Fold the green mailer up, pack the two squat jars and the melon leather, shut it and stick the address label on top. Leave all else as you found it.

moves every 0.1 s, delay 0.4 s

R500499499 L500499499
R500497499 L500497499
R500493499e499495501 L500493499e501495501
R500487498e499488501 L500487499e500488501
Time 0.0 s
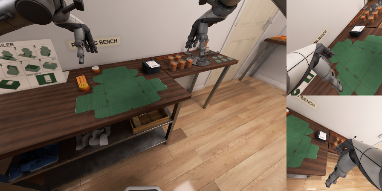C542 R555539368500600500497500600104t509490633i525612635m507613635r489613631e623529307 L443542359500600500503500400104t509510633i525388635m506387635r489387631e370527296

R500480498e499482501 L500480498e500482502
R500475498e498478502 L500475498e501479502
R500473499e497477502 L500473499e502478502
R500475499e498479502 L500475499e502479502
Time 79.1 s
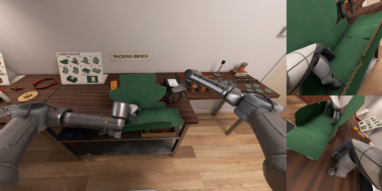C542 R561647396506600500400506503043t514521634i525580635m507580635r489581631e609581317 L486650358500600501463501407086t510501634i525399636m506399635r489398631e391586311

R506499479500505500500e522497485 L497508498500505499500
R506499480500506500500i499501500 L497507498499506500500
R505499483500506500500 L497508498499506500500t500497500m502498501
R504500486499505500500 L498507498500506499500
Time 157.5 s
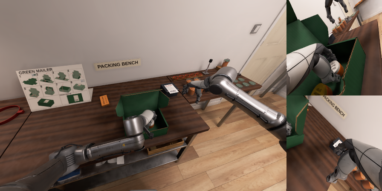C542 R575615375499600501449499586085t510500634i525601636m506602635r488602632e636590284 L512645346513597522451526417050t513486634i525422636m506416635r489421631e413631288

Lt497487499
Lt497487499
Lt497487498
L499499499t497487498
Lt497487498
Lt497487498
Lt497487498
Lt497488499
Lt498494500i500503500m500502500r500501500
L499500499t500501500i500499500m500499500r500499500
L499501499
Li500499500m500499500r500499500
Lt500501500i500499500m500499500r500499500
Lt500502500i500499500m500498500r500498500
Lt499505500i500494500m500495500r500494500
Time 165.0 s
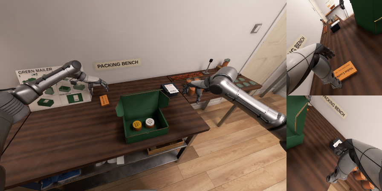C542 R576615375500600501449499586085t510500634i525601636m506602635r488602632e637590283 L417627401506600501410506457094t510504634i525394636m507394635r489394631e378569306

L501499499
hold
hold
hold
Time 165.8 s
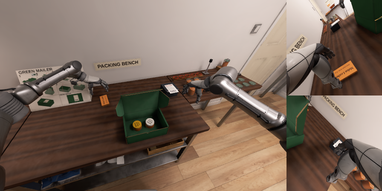C542 R576615375499600501449499586085t510500634i525601636m506602635r488602632e637590283 L417627402505600502410505457094t510504634i525394636m507394635r489394631e378569306

L506530500t501495500i500503500m500505500r500506500
L502526498t501495500i500503500m500505500r500506500e511512505
L500519499t501495500i500503500m500505500r500506500
L500512499t501495500i500503500m500505500r500506500
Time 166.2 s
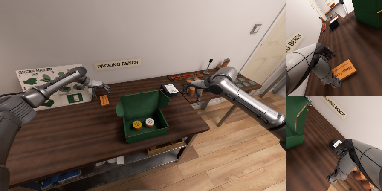C542 R576615375500600501449499586085t510500634i525601636m506602635r488602632e637590283 L420638403505600502410505456085t510500634i525398636m506398635r489399631e381574307

L500506499t501495500i500503500m500505500r500506500
Lt501495500i500503500m500505500r500505500
Lt501495500i500503500m500505500r499505500
Lt501495500i500503500m500505500r499505500
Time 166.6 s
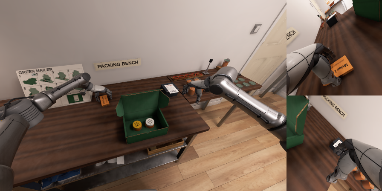C542 R576615375500600501449499586085t510500634i525601636m506602635r488602632e637590283 L421648403505600502410505456075t511494634i525401636m506404635r489407631e384580309

Lt501495500i500503500m500505500r500505500
Lt501496500i500504500m500505500r500505500
Lt500501500m500505500r500500501
Lt500501500i500504500m500505500r500499500
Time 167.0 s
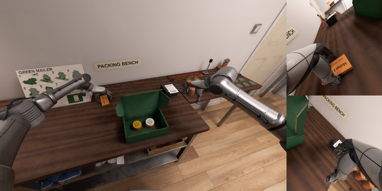C542 R576615375499600501449499586085t510500634i525601636m506602635r488602632e637590283 L421649403505600502410505456065t512489634i525405636m506411635r489413631e385581309

Li500504500m500499500
L500499498i500504500m500499500
Li500505500
Li500505500
Li500505500
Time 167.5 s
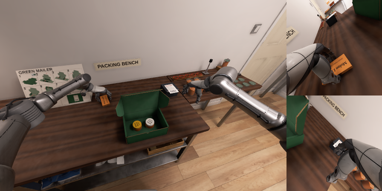C542 R576615375499600501449499586085t510500634i525601636m506602635r488602632e637590283 L421649403505600502410505456059t512488634i525410636m506416635r488416632e385581309

Li500506500
Lt500494500i500502499m500502499
Lt501489499i500503499m500503499r500501500
L500498498t501485499i499505499m500504499
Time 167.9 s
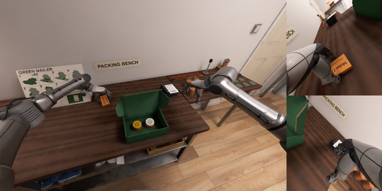C542 R576615375499600501449499586085t510500634i525601636m506602635r488602632e637590283 L421649403505600502410505456057t512489634i525416636m506415636r489415631e385581309

Lt501487499
Lt501488499i499508499m500504499r500501500
Lt500488499
Lt500488499m500505499
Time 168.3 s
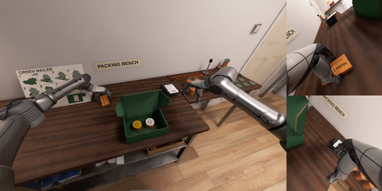C542 R576615375499600501449499586085t510500634i525601636m506602635r488602632e637590283 L421649403505600502410505456055t512487634i525417635m506416635r489415631e385581309

Lt500488499r500501500
L500492499t500488499
L500480499t500488499m500504500
L500466498t500488499r500501500
L500454498t500488499
L499459499t500488499
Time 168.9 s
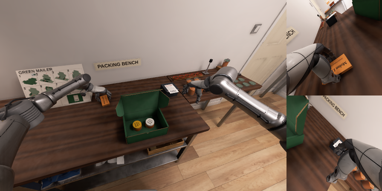C542 R576615375499600501449499586085t510500634i525601636m506602635r488602632e637590283 L421649403505600502410505456053t513486634i525417635m506416635r489416631e385581308

L500478499t500488499r500501500e500488503
Lt500488499
L500499499t500488499
Lt500488499
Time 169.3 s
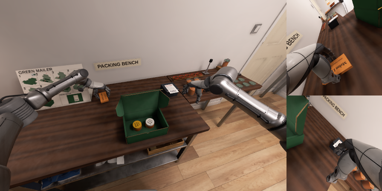C542 R576615375499600501449499586085t510500634i525601636m506602635r488602632e637590283 L421637402505600502410505456053t513486634i525417635m506416635r489416631e381575307

Lt500488499 B498497503
Lt500488499 B490490511
Lt500488499m500504499 B480479522
Lt500488499 B471468532
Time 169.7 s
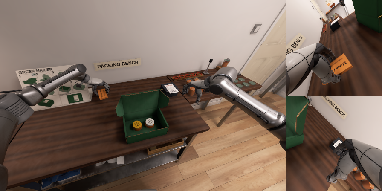C542 R576615375499600501449499586085t510500634i525601636m506602635r488602632e637590283 L421632403505600502410505456053t513486634i525417635m506416635r489417631e380572307

Lt500488499 B465460540
Lt500488499r500501500 B461456545
Lt499488499 B461456545
Lt499488499 B463458543
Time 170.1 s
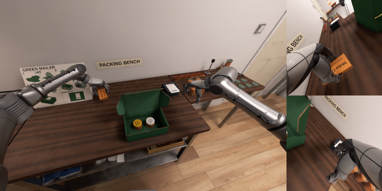C542 R576615374500600500449500586085t510500634i525601636m506602635r488602632e638590281 L421632402505600502410505456053t513486634i525417635m506416635r489417631e381571305

Lt499488499 B469464537
Lt499487499 B476473528
Lt499487499 B486484517
Lt499487499
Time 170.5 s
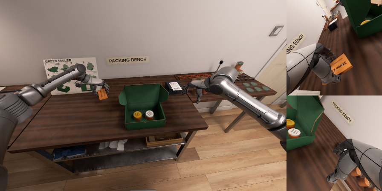C542 R576615375499600501449499586085t510500634i525601636m506602635r488602632e637590284 L421631403505600502410505456053t513486634i525417635m506417635r489417631e380572308

Lt499488499
Lt499488499
Lt499488498
Lt499487498
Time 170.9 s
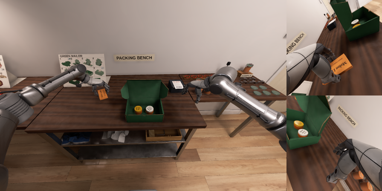C541 R575615376499600501449499586085t510500634i525601636m506602635r488602632e636590285 L420631403505600503410505456053t513486634i525417635m506417635r489417631e379572309

Lt499487499
Lt499488499
Lt499488499
Lt499487499
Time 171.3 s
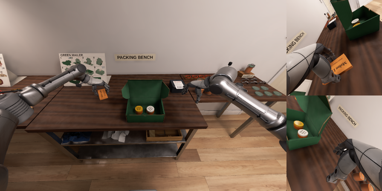C542 R576615375500600501449499586085t510500634i525601636m506602635r488602632e637590283 L421632402505600502410505456053t513486634i525417635m506417635r489417631e381572307

Lt499487499
L501498497t499487499
L508495484500495500500t499488499
L519490466500488500500t499488499
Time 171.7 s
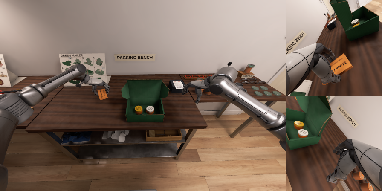C542 R576615375499600501449499586085t510500634i525601636m506602635r488602632e637590283 L421632402505600502410505456053t513486634i525417635m506417635r489417631e380572307

L525487453500485500500t498488499
L527486450500485500500t498487499
L528487451500485499500t498487499
L529488452500485499500t498487499
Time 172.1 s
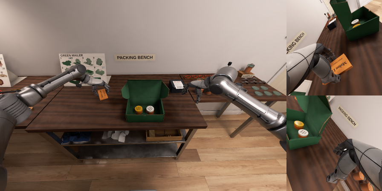C542 R576615375499600501449499586085t510500634i525601636m506602635r488602632e637590283 L422631400505600502412505454053t513486634i525417635m506417635r489417631e377571305

L530488453500485499500t498487498
L531488455500485499500t498487498
L535487460499485499500t498488498
L540487465499484499500t498488499
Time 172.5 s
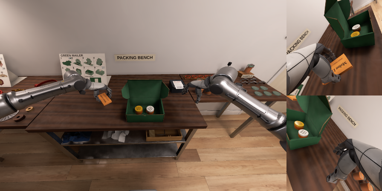C542 R576615375499600501449499586085t510500634i525601636m506602635r488602632e637590283 L433626381503600504424505435053t513486634i525417635m506417635r489417631e364566291

L544487470500484500500t498488499
L545488473500485500500t498487499
L546491483500485500500t498487499m500504499r500501500
L547496495500485500500t498487499e545521542
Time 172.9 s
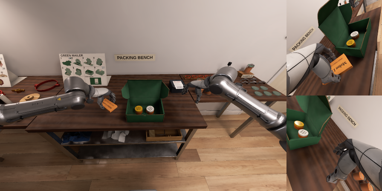C542 R576615375499600501449499586085t510500634i525601636m506602635r488602632e637590284 L446621363503600504440505420053t513486634i525417635m506417635r489417631e360569285

L548501509499485500500t498487499e553518544
L548505520499485500500t498487499e558516542
L547507525500485500500t498487498e561514537
L547506526501485500500t498487498e562511532
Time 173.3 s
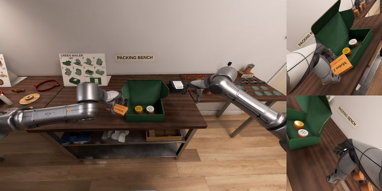C542 R576615375500600501449499586085t510500634i525601636m506602635r488602632e637590284 L465616352502600505461506408053t513486634i525417635m506417635r489417631e370579296

L547506526501485500500t498487498e563508527
L546507525501485500500t498488499i500507500e562505522
L531504517501490500500t498488499e543503513
L512501507501496500500t497488499
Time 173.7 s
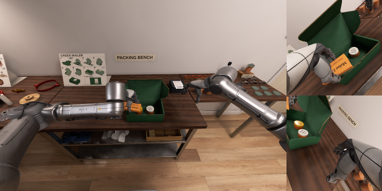C542 R576615375500600501449499586085t510500634i525601636m506602635r488602632e637590283 L485618359501600504482505402053t513486634i525417635m506417635r489417631e394586313

Lt497487498
Lt497487498
Lt497487499
Lt497487499
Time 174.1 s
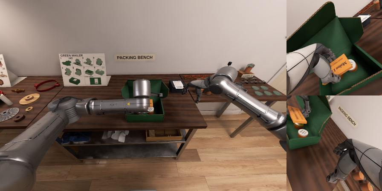C542 R575615375499600501449499586085t510500634i525601636m506602635r488602632e636590283 L503621369499600505502505400053t513486634i525417636m506417635r489417631e417588322

Lt497487499
Lt497487498
L498499499t497487498
Lt497487498
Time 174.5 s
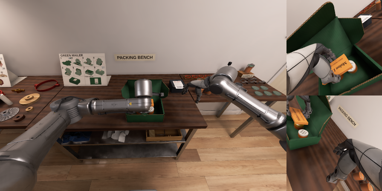C542 R575615375500600501449499586085t510500634i525601636m506602635r488602632e637590283 L503621370500600506503506400053t513486634i525417636m506417635r489417631e418588322

Lt497487499
Lt497487499
L499504503t497487499
L498516510t497487498
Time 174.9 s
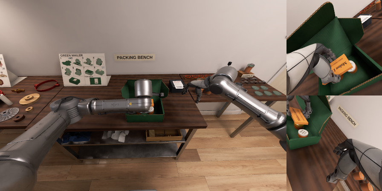C542 R575615375499600501449499586085t510500634i525601636m506602635r488602632e636590283 L503621370500600506503506400053t513486634i525417636m506417635r489417631e418588322

L498527514500501500500t497487498
L498533509t497487498
L499532503t497487499e500514493
L499523499t497487499e500509495
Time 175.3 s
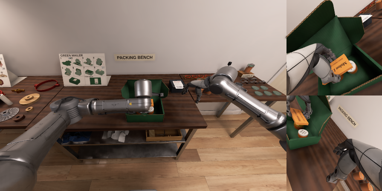C542 R575615375499600501449499586085t510500634i525601636m506602635r488602632e636590283 L503622371500600506502506400053t513486634i525417636m506417635r489417631e418588322

L499512499t497487499
L499506499t497487498
L499503499t497487498
Lt497487498
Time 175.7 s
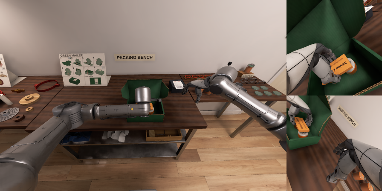C542 R575615375499600501449499586085t510500634i525601636m506602635r488602632e637590283 L503636374499600505502505400053t513486634i525417636m506417635r489417631e418594320

Lt497487499
Lt497487499
Lt497487499
L499499499t497487498
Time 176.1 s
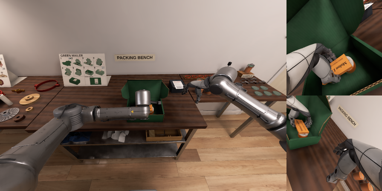C542 R575615375499600501449499586085t510500634i525601636m506602635r488602632e636590283 L503639374500600505502505400053t513486634i525417636m506417635r489417631e418596319

Lt497487498
L498499499t497487498
Lt497487499
Lt497487499i499507499
Lt497487499
Lt497487498
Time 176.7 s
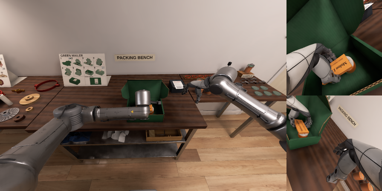C542 R575615375499600501449499586085t510500634i525601636m506602635r488602632e636590283 L503639374500600505502505400053t513486634i525417636m506417635r489417631e418596319

Rt500501500m500499500 Lt497489499i500506499
R495496501498499506500t501504500i500496500m500495500r500496500 Lt499496500i500502500m500501500
R490492504495498513500t501508500i500493500m500492500r500493500 L499498498t500501500i500499500m500499500r500499500
R487489506493497516500t502510500i500490500m500489500r500490500
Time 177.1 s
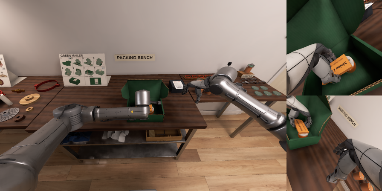C542 R575615375499600501449499586085t510500634i525601636m506602635r488602632e636590283 L502639374500600505502505400053t513486634i525417636m506417635r489417631e417596319

R486489506492497517500t502511500i500489500m500489500r500489500 Li500499500m500499500r500498500
R486489506492497517500t500503500i500499500m500499500r500494500 Lt500501500i500499500m500499500
R486490506493497517500t501514500i500493500m500497500r500494500 L499498499t500502500i500498500m500498500r500497500
R486491506493498517500t500501500i500498500r500499500 Lt499505500i500493500m500493500r500493500
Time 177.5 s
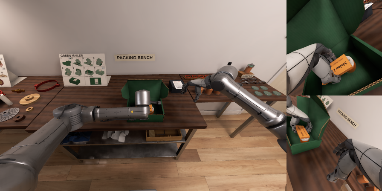C542 R572613376488599496447497585074t511505634i525596636m506596635r488597632e636590284 L502639374500600506502506400056t512488634i525416636m506416635r489417631e417596319

R486491506493498517500t500503500i500496500m500495500r500497500 Lt499507500i500489500m500490500r500490500
R486491506493497517500t500508499i500495499 L499496499t499509500i500488500m500489500r500488500
R485491506493497517500t500499500i500499500m501500500r500499500 L499492499t499509500i500489500m500489500r500488500
R485491506493497517500t500498500m501500500 L499483498t499506500r500492500
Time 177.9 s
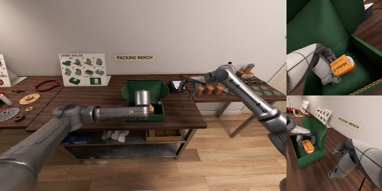C542 R566609379464592483444493583056t513517634i525588636m506590635r489588632e632591289 L502639374500600506502506400059t512489634i525414636m506414635r489414631e417596319

R485491506492497517500 L499472497t500502500
R486492506492498517500m500499500 L499463489i500499499m500497499
R486492505493498517500 L496458478499501499500m500499500e494483506
R490494503496498512500 L489461467499504494500e478489498
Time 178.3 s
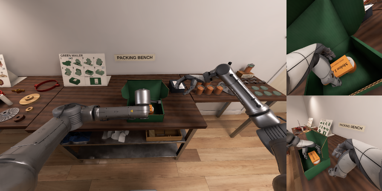C542 R559605381443578472443488581050t514520634i525585635m507586635r489586632e627595294 L502637374500600505502505400083t510500634i525400636m507401636r488400631e417595319

R495497500 L481467461498507489500e462497488
L475472457497509487500
L473474457497510486500
L468479467497511485500
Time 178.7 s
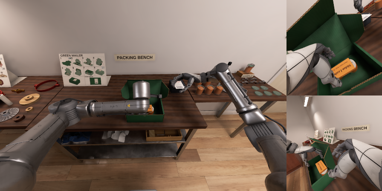C542 R553601383428558462444483581054t513516634i525586636m507586635r489586632e619599298 L501621368502600505501505400086t510500634i525398635m507397635r488397631e416590321

L460484481496510485500
L451488496496510486500
L445491505497510486500
L443492509497510485500
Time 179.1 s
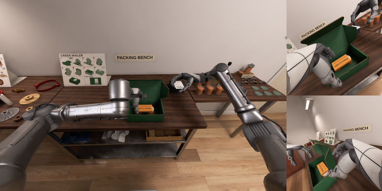C542 R553601384427557461443482580054t513516634i525586636m507586635r489586632e618600300 L493609351521598501488504401086t510500634i525398635m507398636r488397631e398590313

L443492510497510485500
L444492511497510485500
R500499499 L444492512497509485500
L453493517498509485500
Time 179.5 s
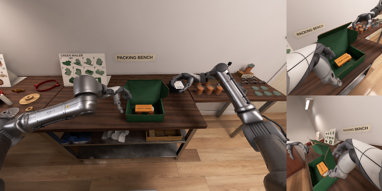C542 R553601384427557461444482581054t513516634i525586636m507586635r489586632e619600300 L473604350540591492474503403086t510500634i525398635m507398636r488397631e373588294

L467495524498509485500
L488499535497509486500
R500500500499500500500 L508502545497510486500
L519503550498510486500
